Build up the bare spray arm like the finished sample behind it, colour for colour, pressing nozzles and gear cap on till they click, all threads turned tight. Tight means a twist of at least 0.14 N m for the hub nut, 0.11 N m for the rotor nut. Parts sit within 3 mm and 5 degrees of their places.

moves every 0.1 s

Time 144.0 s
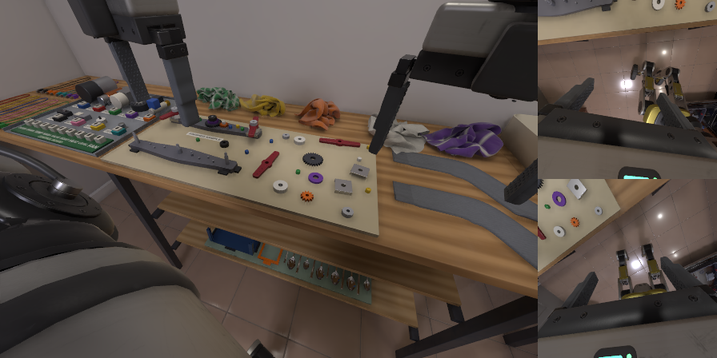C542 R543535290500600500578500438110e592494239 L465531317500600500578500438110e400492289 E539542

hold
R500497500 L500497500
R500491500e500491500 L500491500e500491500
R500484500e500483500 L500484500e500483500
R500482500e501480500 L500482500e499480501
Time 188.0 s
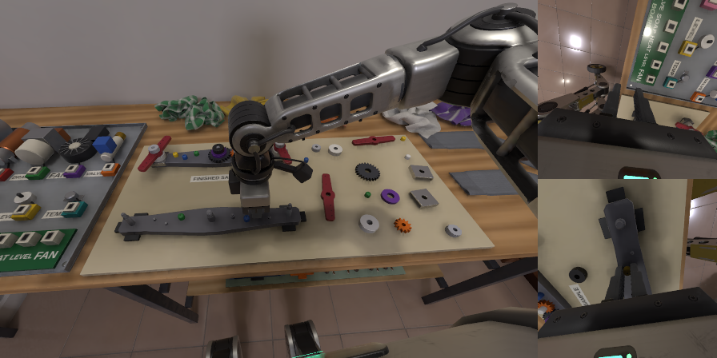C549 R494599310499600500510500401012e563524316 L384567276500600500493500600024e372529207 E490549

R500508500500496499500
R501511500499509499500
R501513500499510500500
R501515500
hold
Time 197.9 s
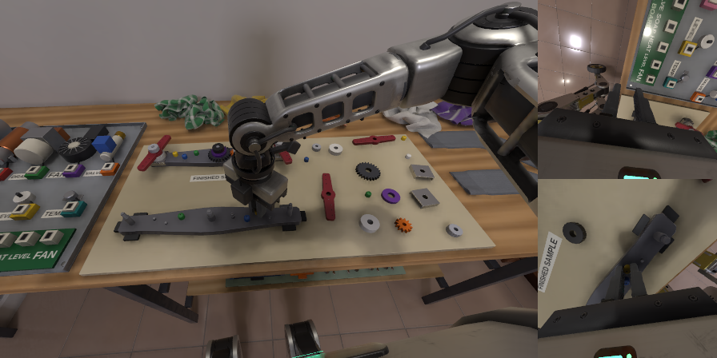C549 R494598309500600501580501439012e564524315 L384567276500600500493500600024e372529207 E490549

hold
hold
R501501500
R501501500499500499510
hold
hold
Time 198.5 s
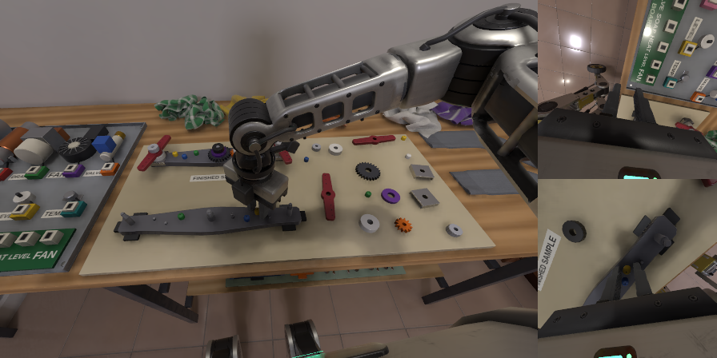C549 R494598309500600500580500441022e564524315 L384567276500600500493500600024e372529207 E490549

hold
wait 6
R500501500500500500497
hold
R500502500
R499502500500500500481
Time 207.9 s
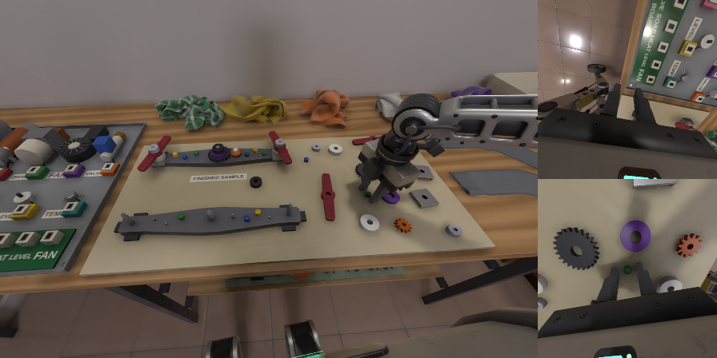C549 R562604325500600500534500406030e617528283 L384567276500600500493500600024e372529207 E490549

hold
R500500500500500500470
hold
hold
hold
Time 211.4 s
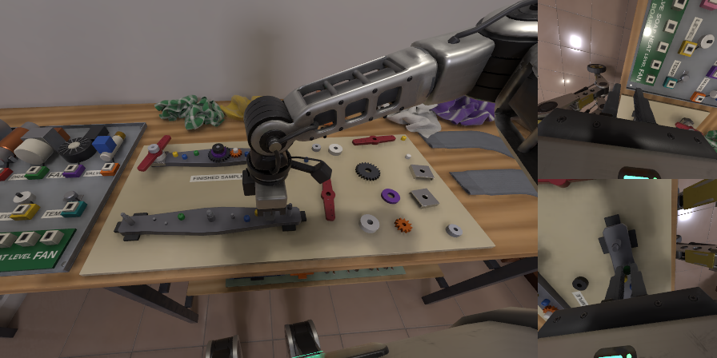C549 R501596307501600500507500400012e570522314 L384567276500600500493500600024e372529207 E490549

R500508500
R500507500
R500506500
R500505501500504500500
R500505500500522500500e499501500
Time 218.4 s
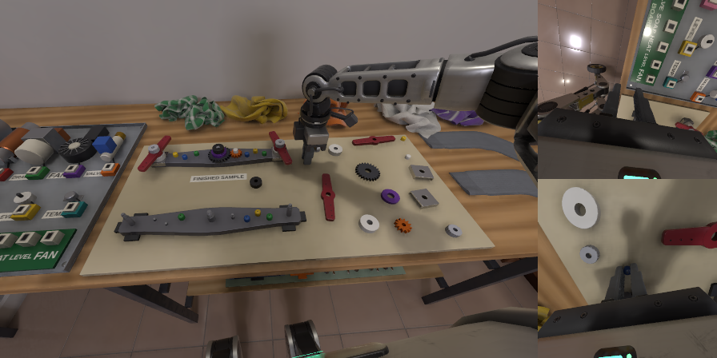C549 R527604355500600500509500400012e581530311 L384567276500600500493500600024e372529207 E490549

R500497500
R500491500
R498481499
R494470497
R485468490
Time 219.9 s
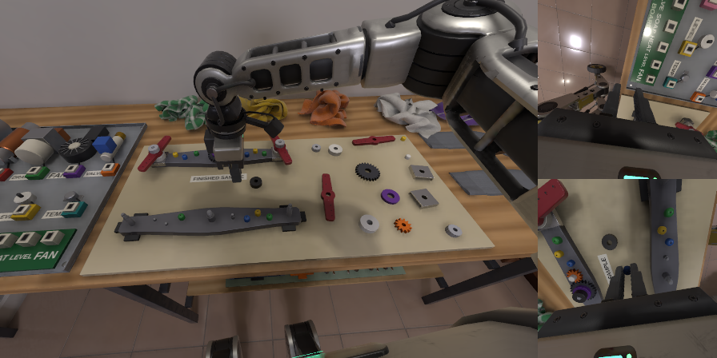C549 R480589325500600500508500400012e552521316 L384567276500600500493500600024e372529207 E490549

R455501471e457497495
R454500471e456498492
R455499472
R456500472
R459501474
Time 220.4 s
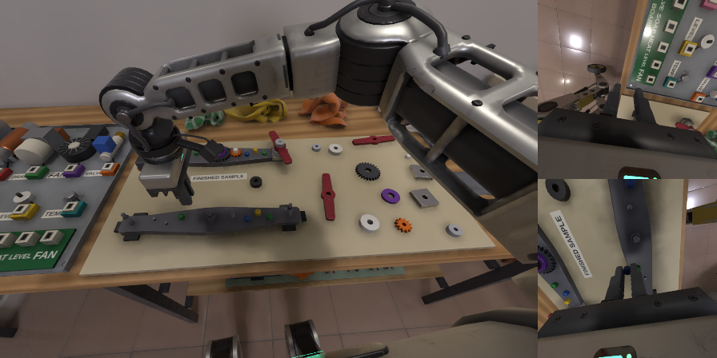C549 R456589310501600500507500400012e529521311 L384567276500600500493500600024e372529207 E490549

R465504477
R473507482
R482509489
R491509495
R497507499
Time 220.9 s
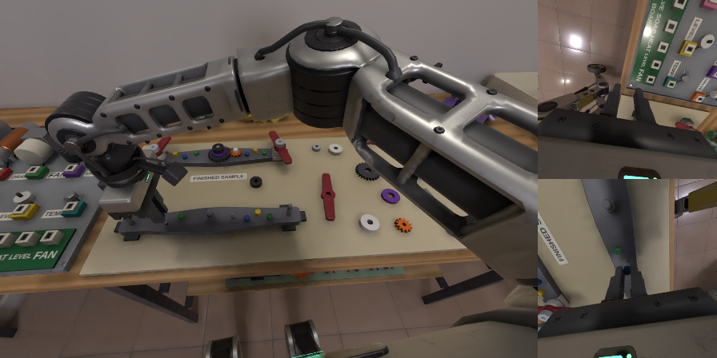C549 R445593303500600500507500400012e516524305 L384567276500600500493500600024e372529207 E490549

hold
hold
hold
R500500500
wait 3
R500504499
R499507499
R499509499
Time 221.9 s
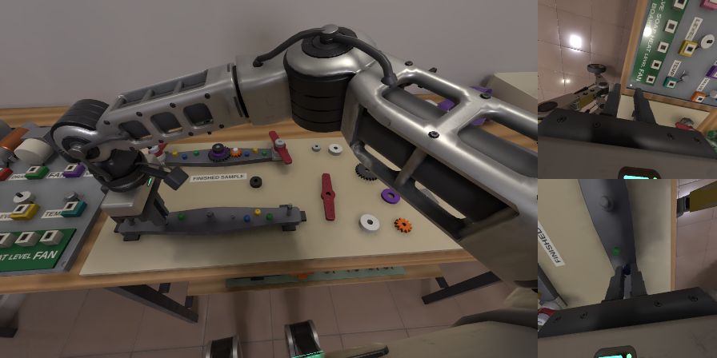C549 R445595303500600500507500400012e516526305 L384567276500600500493500600024e372529207 E490549

R500509500
R500508500
R500507500
R500506500
R500505500500497500500
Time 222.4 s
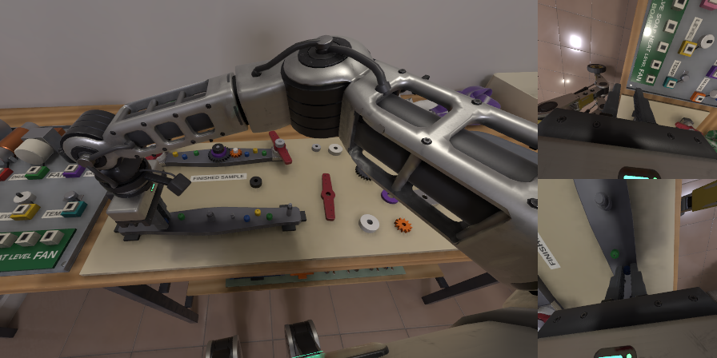C549 R445598303500600500507500400012e515528305 L384567276500600500493500600024e372529207 E490549

R500505500500478500500
R500505500500465500500
R500504500500492500500
R500504500499526500500
R500504500499528500500
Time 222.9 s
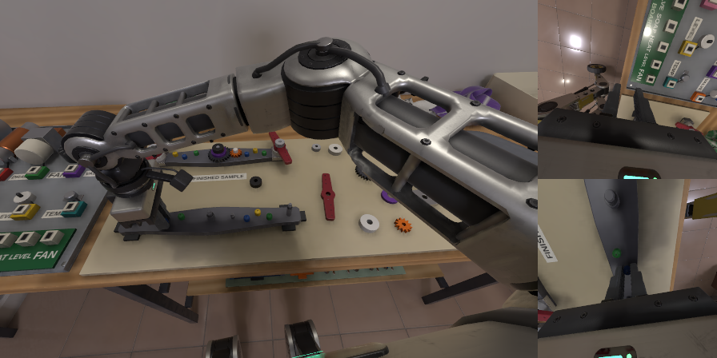C549 R445599303500600500511500401012e516528305 L384567276500600500493500600024e372529207 E490549

R500504500500512500500
hold
hold
R500505500500493500500
R500506500500487500500
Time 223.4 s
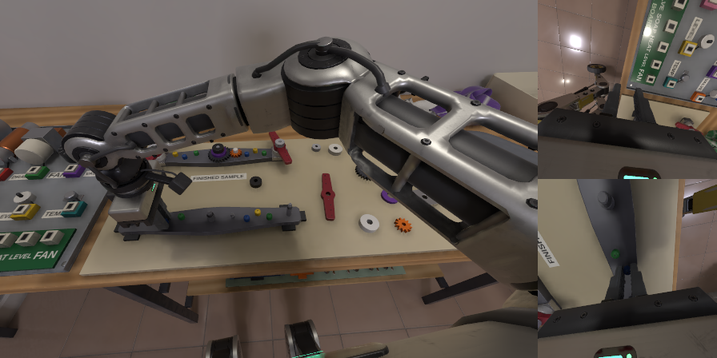C549 R445599303500600500513500401012e515528305 L384567276500600500493500600024e372529207 E490549

R500508500500496500500
R500510500500509500500
R500512500500510500500
R500513500
R500514500
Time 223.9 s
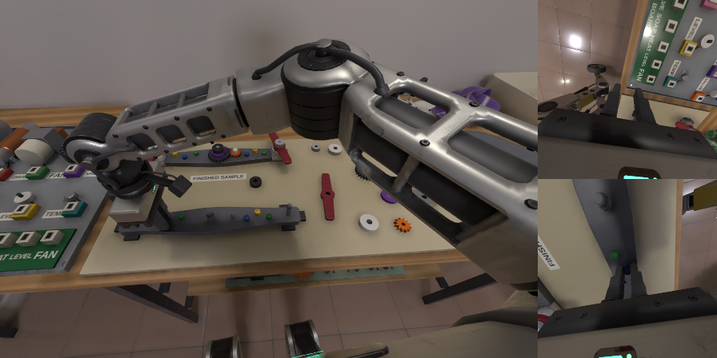C549 R445599303500600501507501400012e515528306 L384567276500600500493500600024e372529207 E490549

R500514500
R500513500
R500511500
R500507500
R500502500
R500499500
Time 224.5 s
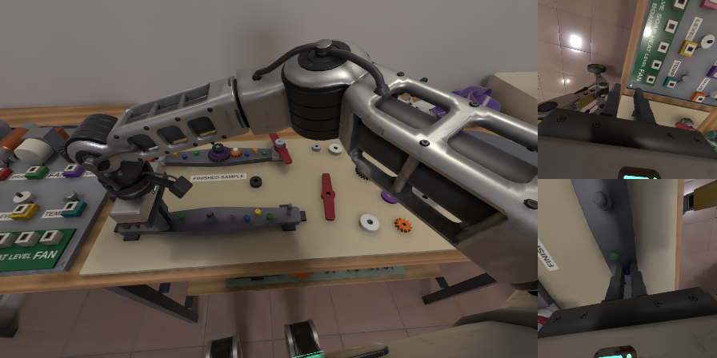C549 R445600303500600500507500400012e516529305 L384567276500600500493500600024e372529207 E490549

R500497500
hold
R500498500
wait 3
R500501500
R500503500500500499512
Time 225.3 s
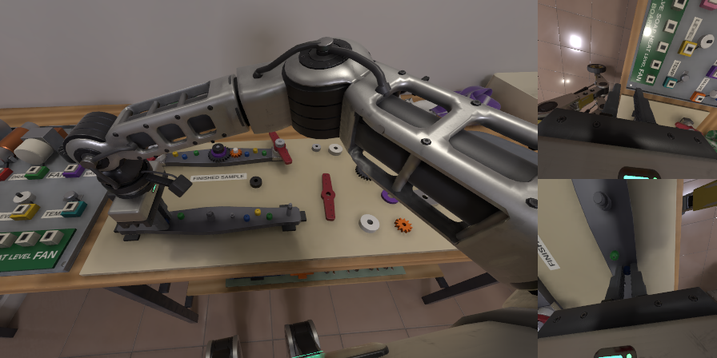C549 R445599303500600500507500400012e516528305 L384567276500600500493500600024e372529207 E490549

hold
R500501499
hold
R500499500
R501494500
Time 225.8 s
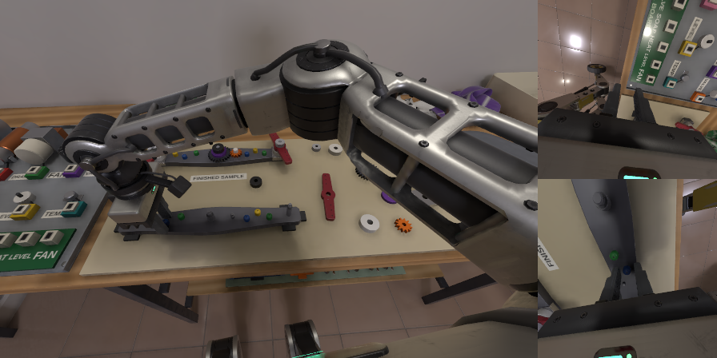C549 R445599303500600500507500400024e515529305 L384567276500600500493500600024e372529207 E490549

R503486501
R512476504
R523470508500500500540
R537475513499500500540
R547483516499500500538
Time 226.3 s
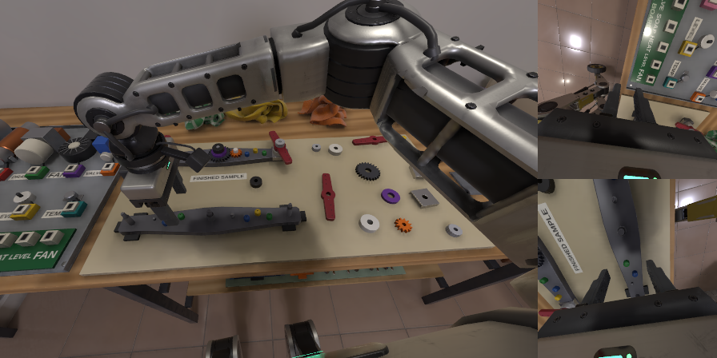C549 R457587307500600500507500400078e526521310 L384567276500600500493500600024e372529207 E490549

R552492518
R553497518
R554500518
R554500518
R554500518500499500500e552494499
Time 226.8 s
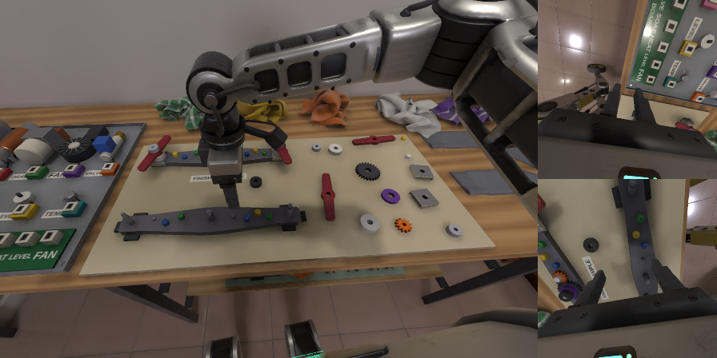C549 R486586316500600500507500400080e554518315 L384567276500600500493500600024e372529207 E490549

R554500519
R554500519
R554501518
R554501518
R553500518
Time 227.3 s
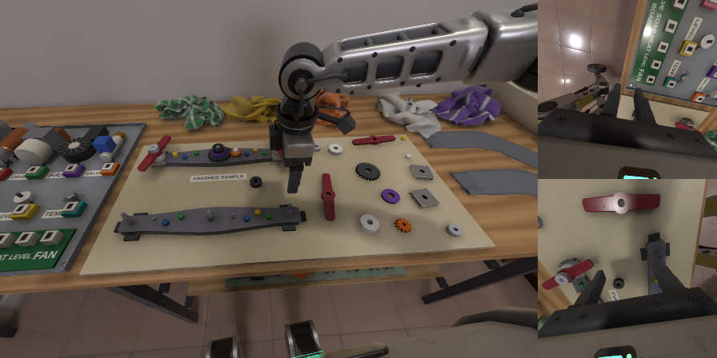C549 R515586326499600500508500400080e581518310 L384567276500600500493500600024e372529207 E490549

R553500518500499499500
R554500518
R554500518e536502477
R554500518e531500477
R553500518
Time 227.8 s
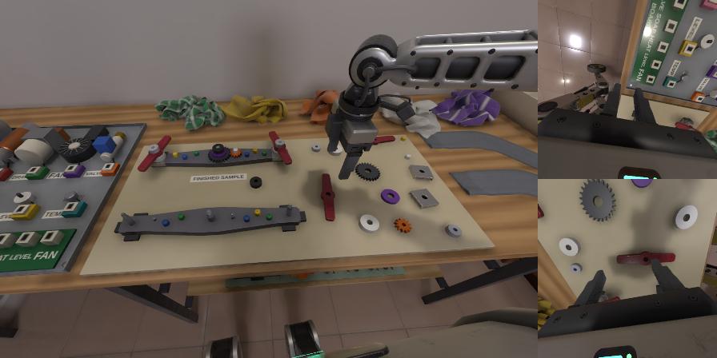C549 R543586336500600500509500400080e602520298 L384567276500600500493500600024e372529207 E490549

R553501518
R551503518
R547507516
R535514512
R523519508
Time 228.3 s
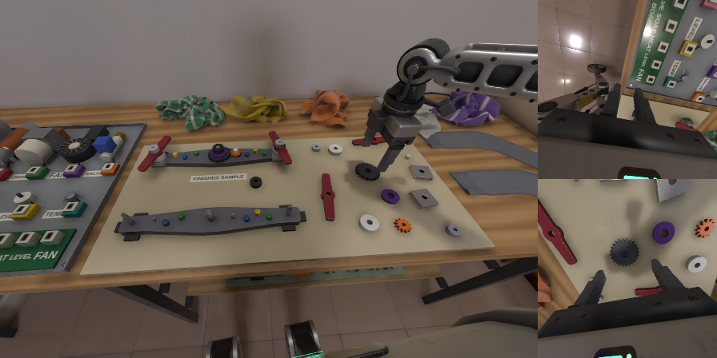C549 R566591343500600500509500400080e612524289 L384567276500600500493500600024e372529207 E490549

R511517504500499499500
R503512501
R500506500
hold
hold
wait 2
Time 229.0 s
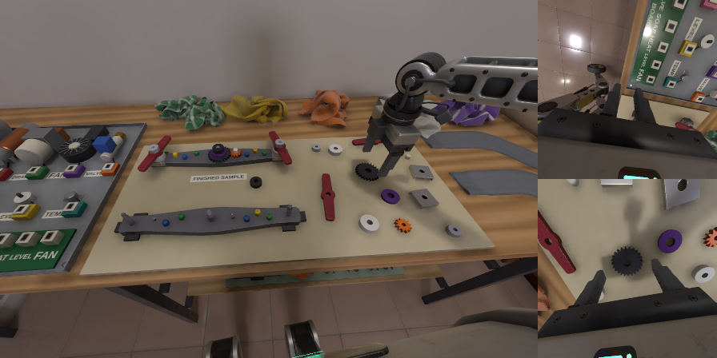C549 R568595344500600500509500400080e612525289 L384567276500600500493500600024e372529207 E490549

R499505500
R499511500
R499518501
R499520501
R499517500
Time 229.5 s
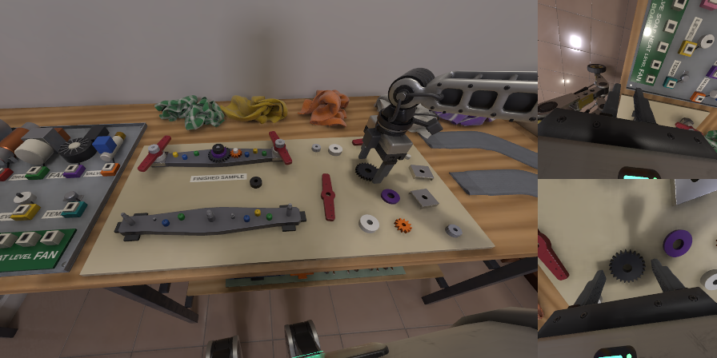C549 R568602344500600500509500400080e611527290 L384567276500600500493500600024e372529207 E490549

R500510500
R500505500
hold
hold
R500499500500500500460
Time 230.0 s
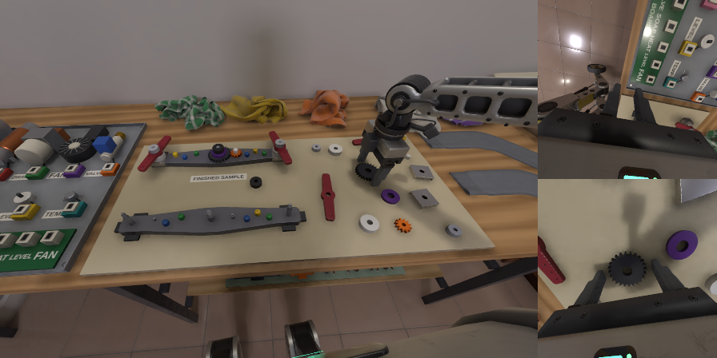C549 R568604344500600500509500400080e611528291 L384567276500600500493500600024e372529207 E490549

R500499500500500500460
R500500500500500500460
R500500500500500500490
R500499500500500500490
R500493500500500500490
R499485499e502492497
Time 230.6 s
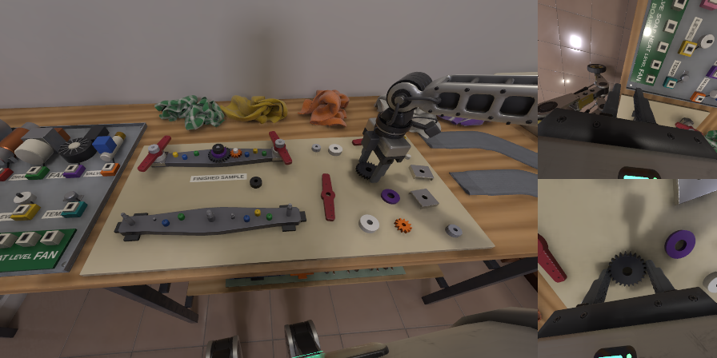C549 R568602344500600500509500400063e611528290 L384567276500600500493500600024e372529207 E490549

R492473497e501488498
R484465494500499500500e499487500
R470466489500498500500
R458474484500498500500
R451485480
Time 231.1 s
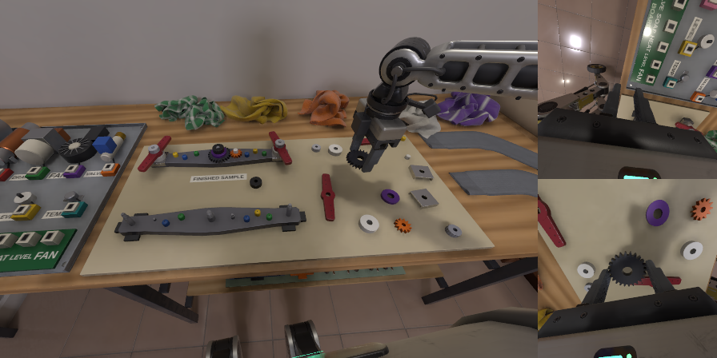C549 R553587339501600500512500401063e609522292 L384567276500600500493500600024e372529207 E490549

R448493480499499500500
R447498480499498501500e474494522
R447500480500498501500e469493523
R447500479e467492522
R447500479500499500500
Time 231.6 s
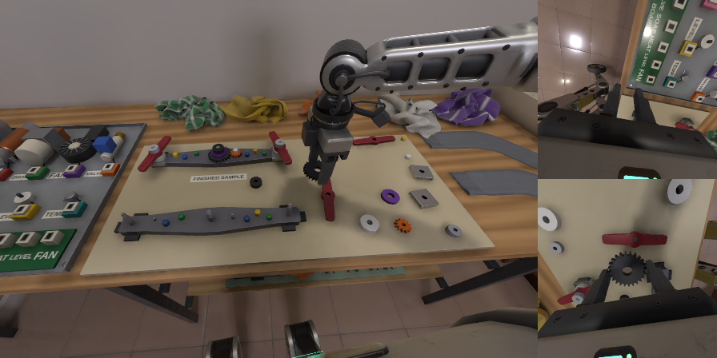C549 R525586328501600500514500401063e594518304 L384567276500600500493500600024e372529207 E490549

R447500479500498500500
R447500480500498501500
R447500480
R447500480500499501500
R447500479500498500500
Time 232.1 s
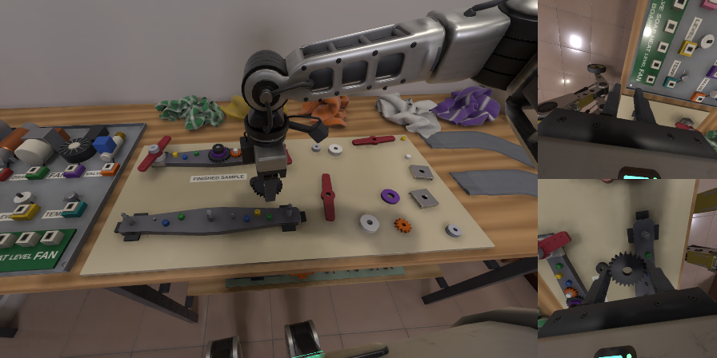C549 R497586317500600500517500401063e570518314 L384567276500600500493500600024e372529207 E490549

R448500479500498500500e448498506
R450500480e450498502
R453501482500499501500e454500499
R461504485500498501500
R470506489
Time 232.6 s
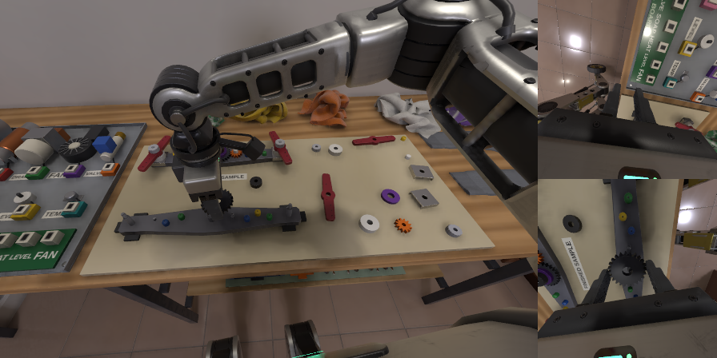C549 R473587307500600500520500402063e545518315 L384567276500600500493500600024e372529207 E490549

R482507493
R492507497
R498505500
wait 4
R500500500
hold
hold
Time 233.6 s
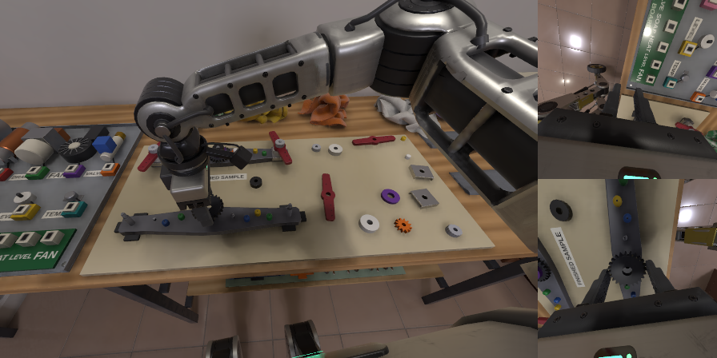C549 R469590306500600500520500402063e540520314 L384567276500600500493500600024e372529207 E490549

R500502500
R499504500
R499507500
R500508499
R500512500
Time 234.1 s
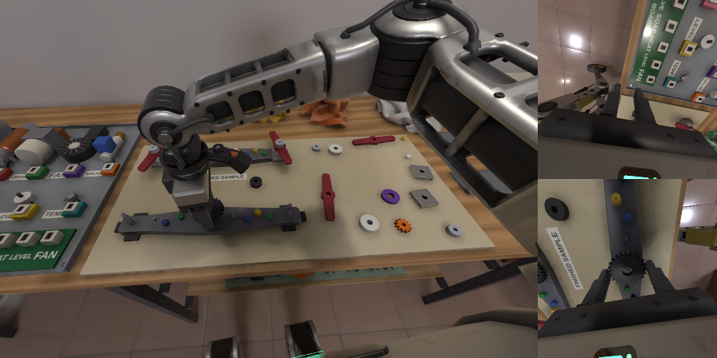C549 R469593306500600500520500402063e539521314 L384567276500600500493500600024e372529207 E490549

R500515500
R500516500
R500514500
R500510500
R500506500
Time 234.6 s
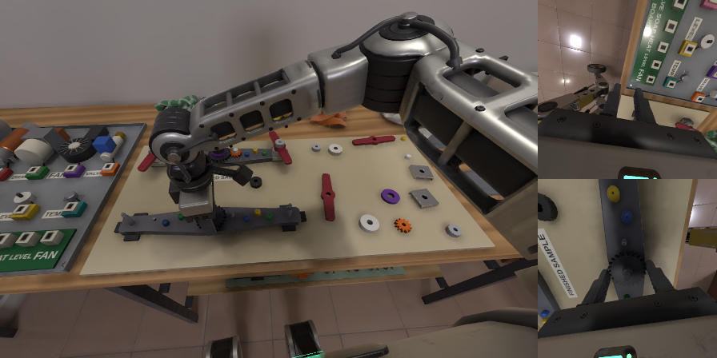C549 R469600306500600500520500402063e538525314 L384567276500600500493500600024e372529207 E490549

hold
R500501500
hold
hold
R500501500500500500511
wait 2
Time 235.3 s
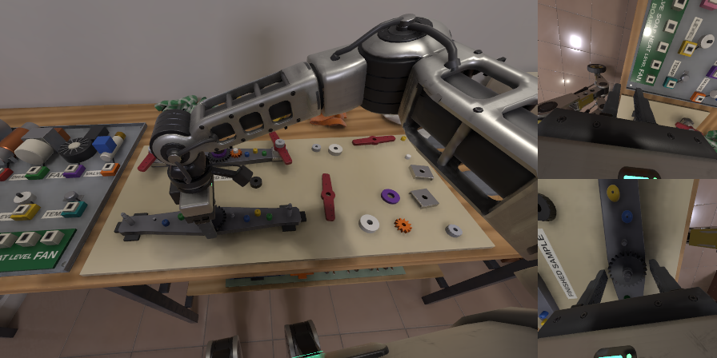C549 R469600306500600500520500402074e538526314 L384567276500600500493500600024e372529207 E490549

hold
R500496500
R501490500
R507481500
R518471500500499500500
R532471499500499500476
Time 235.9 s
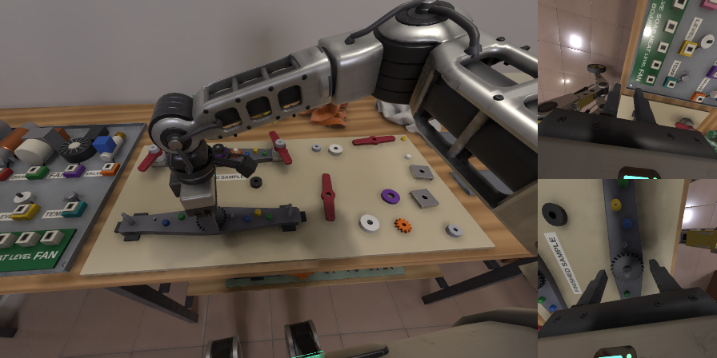C549 R473593306500600500520500402074e542521315 L384567276500600500493500600024e372529207 E490549

R545478499500498500500
R554488499
R557495499 L500500500
R557499498500498499500
R557500498e556498487
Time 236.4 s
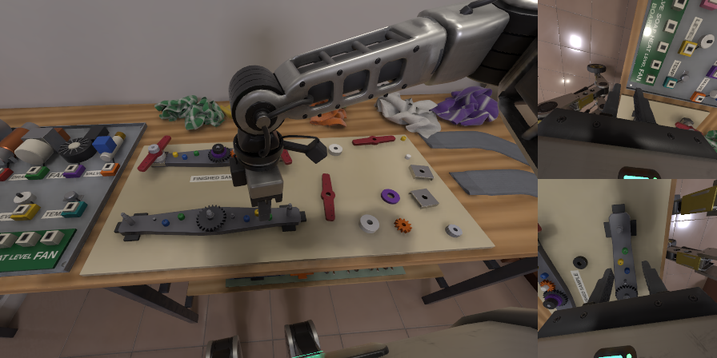C549 R500586305500600501523501403050e570516313 L384567276500600500493500600024e372529207 E490549

R557500499499498499500e558497481
R557500499499498500500
R558501499
R558501498500498499500
R557501498500498499500
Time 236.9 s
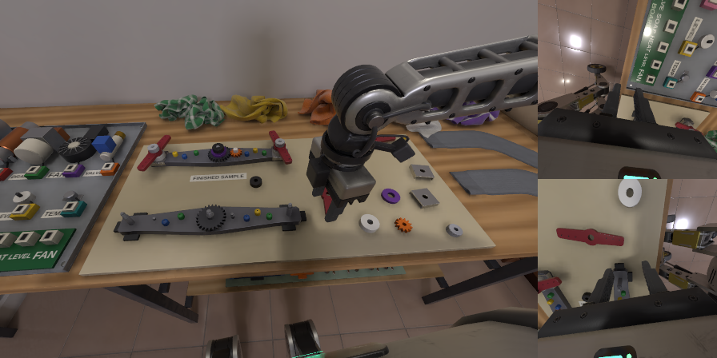C549 R530586304499600500526500403050e601518299 L384567276500600500493500600024e372529207 E490549

R557500499500498499500e549509452
R557500499
R557500499500499499500
R556502499500498500500
R553505499
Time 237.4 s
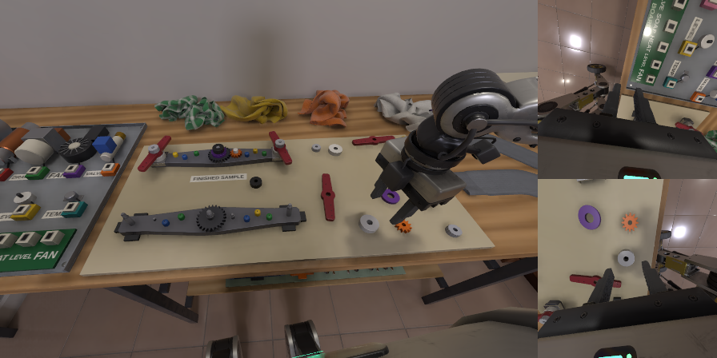C549 R560586304499600500529500404050e624526269 L384567276500600500493500600024e372529207 E490549

R544510499500499499500
R532517500
R518519501500499499500
R508515500
R502509500
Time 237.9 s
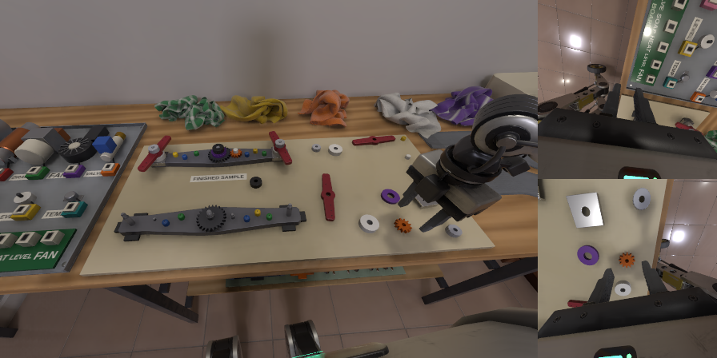C549 R575594303500600500531500405050e628531255 L384567276500600500493500600024e372529207 E490549

hold
hold
hold
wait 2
R499505500
R499512501
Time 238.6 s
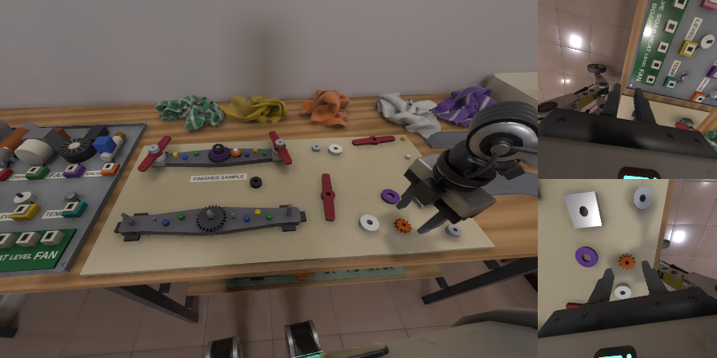C549 R574596303500600500531500405050e628531255 L384567276500600500493500600024e372529207 E490549

R500518501
R500520500
R500516500
R500510500
R500505500
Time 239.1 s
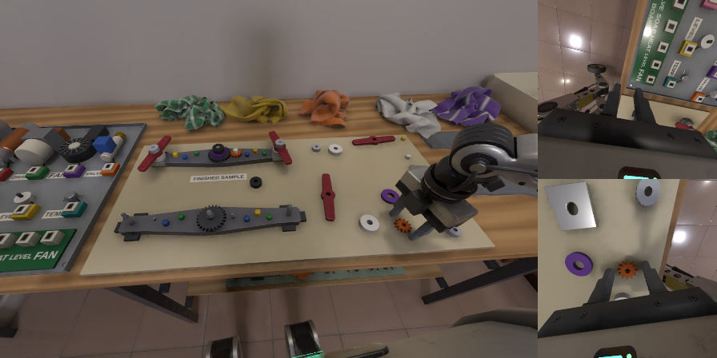C549 R575604304500600500531500405050e627531258 L384567276500600500493500600024e372529207 E490549

hold
hold
R500499500500500500460
R500499500500500500460
R500500500500500500460
hold
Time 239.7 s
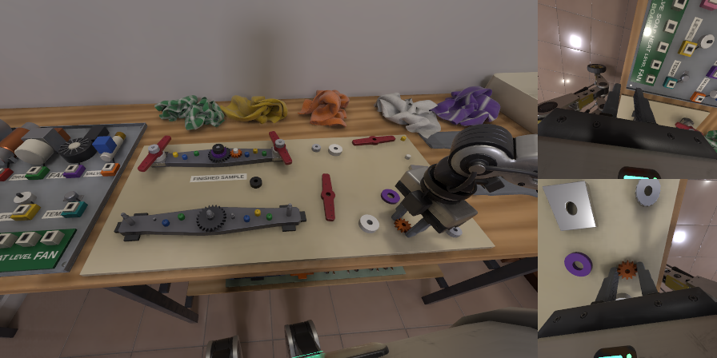C549 R575604304500600500531500405032e627531258 L384567276500600500493500600024e372529207 E490549

R500500500500500500467
hold
R500499500
R500493500
R498485500500501500500
R491473501500502500500
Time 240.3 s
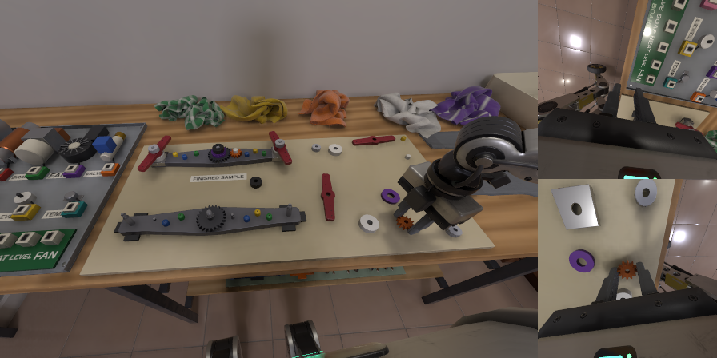C549 R574600304500600500530500405032e627531257 L384567276500600500493500600024e372529207 E490549

R481464501500503500500
R467466501500503500500
R454475501499503500500e483482547
R446486502499504500500e474477558
R443494502500504500500e465476560
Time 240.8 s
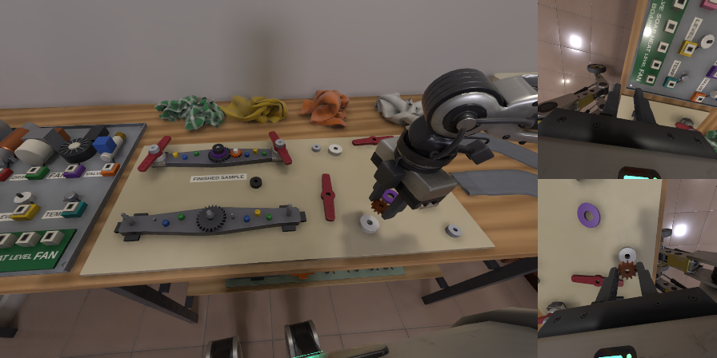C549 R552586304501600500524500403032e621524276 L384567276500600500493500600024e372529207 E490549

R442499501500504501500
R442500502500504501500
R442500502500504501500
R441500503500504501500
R441500502500504501500e443493535
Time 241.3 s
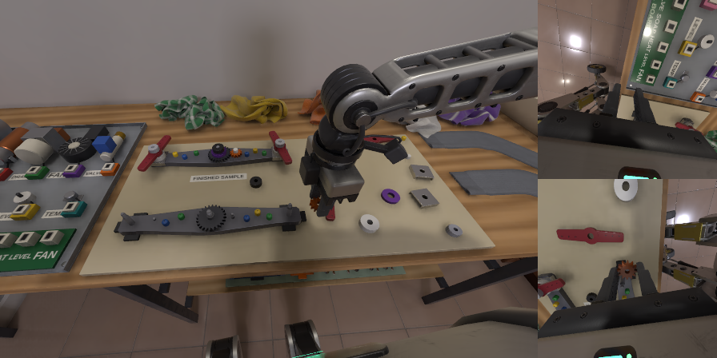C549 R522586305501600500517500401032e595517303 L384567276500600500493500600024e372529207 E490549

R442501502500504501500e442493528
R442500502500504501500
R443500502500504500500
R445502502500504500500
R449504502501504501500
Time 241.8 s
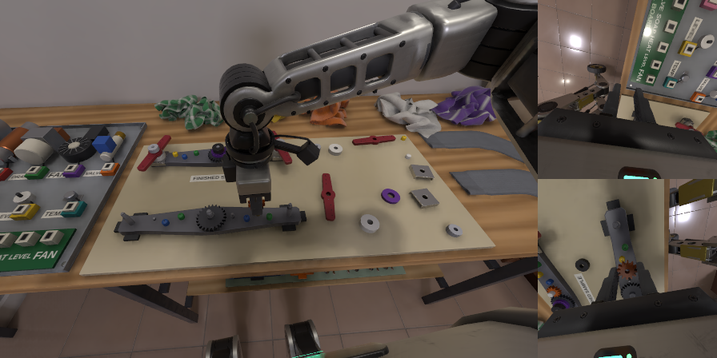C549 R492586306501600499509499400032e564515314 L384567276500600500493500600024e372529207 E490549

R459509502501503501500
R470513502
R484514501500501501500
R494511501
hold
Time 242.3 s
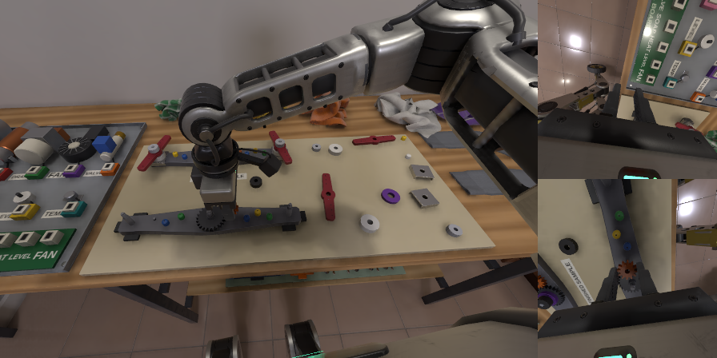C549 R480592307500600500507500400032e550519315 L384567276500600500493500600024e372529207 E490549

R501502500
hold
hold
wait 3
R500502500
R500504500
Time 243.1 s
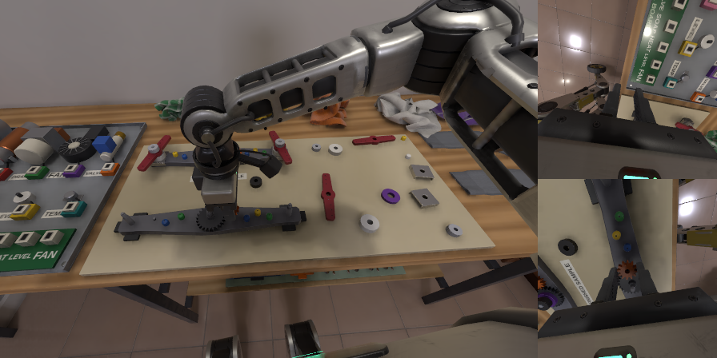C549 R481593307500600500507500400032e550520315 L384567276500600500493500600024e372529207 E490549

R500507500
R500509500
R500512500
R500513500
R500511500
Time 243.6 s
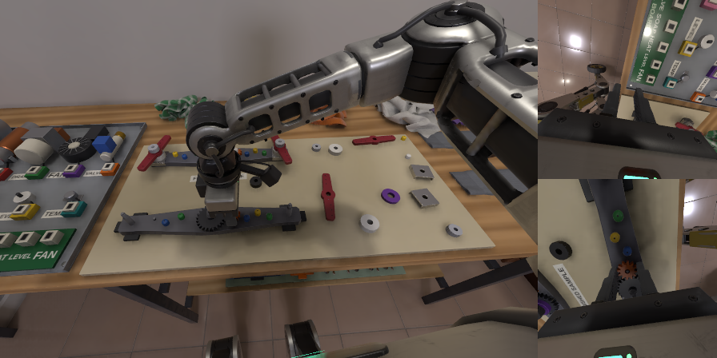C549 R481598307500600500507500400032e550523316 L384567276500600500493500600024e372529207 E490549

R500508500
hold
R500501500
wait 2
R500501500500500500512
hold
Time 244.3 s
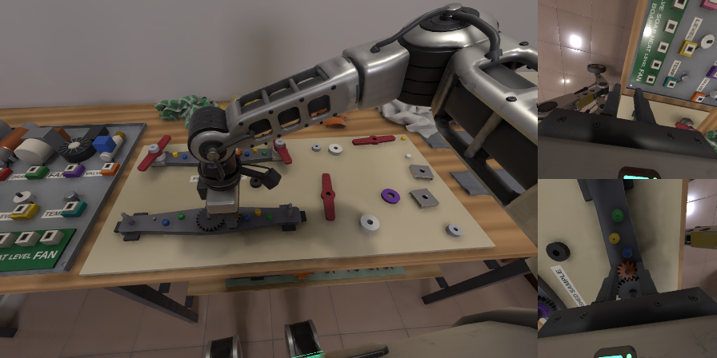C549 R481600307500600500507500400041e549524316 L384567276500600500493500600024e372529207 E490549

hold
hold
R500496500
R501490500
R507480503
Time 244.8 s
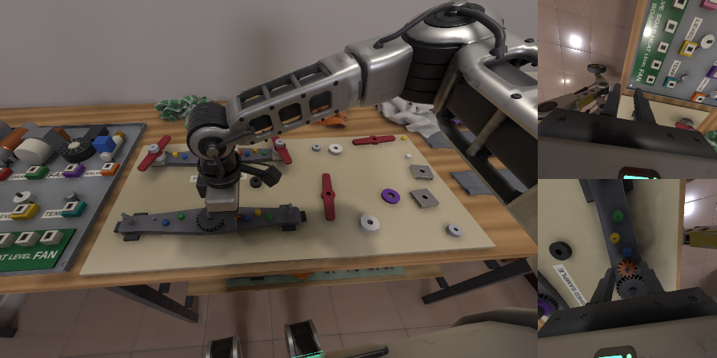C549 R481597307500600500507500400044e550523316 L384567276500600500493500600024e372529207 E490549

R517471508
R530471513500500500486e533480497
R543479518
R550488522
R553495523
